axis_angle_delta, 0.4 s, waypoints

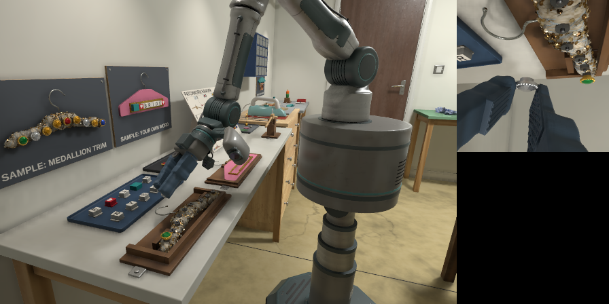R 203 639 92, -1 79 -62, -98 13 17, 19. Base. Camera -269 975 350, 62 -73 -29, -76 -65 0

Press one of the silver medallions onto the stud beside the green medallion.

position: -7.0 4.0 -1.6; rotation: 0.15 0.29 0.95 2.2; gripper: 0.0
base: 0.0 0.0 0.0
